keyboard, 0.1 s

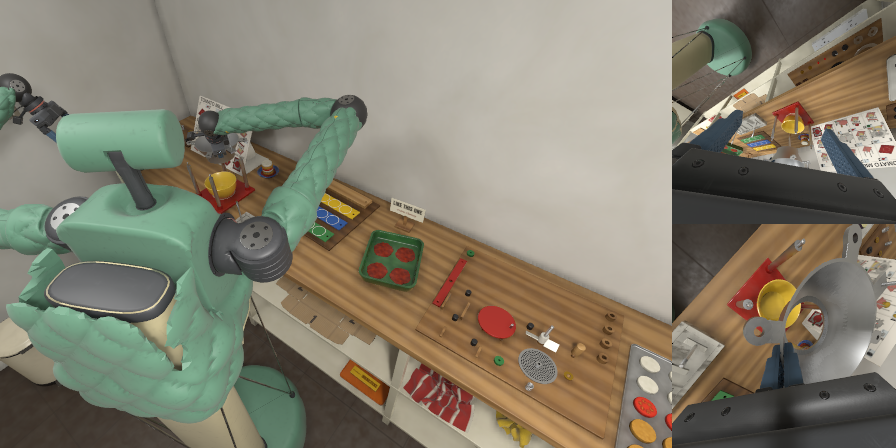R -483 809 1240, -16 89 43, -32 -46 83, 4. L -974 675 1157, 42 90 5, -12 0 99, 110. Base. Camera 1098, -1 70 71, 100 1 0

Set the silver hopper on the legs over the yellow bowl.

R> a9 f19 w4 q3 x4
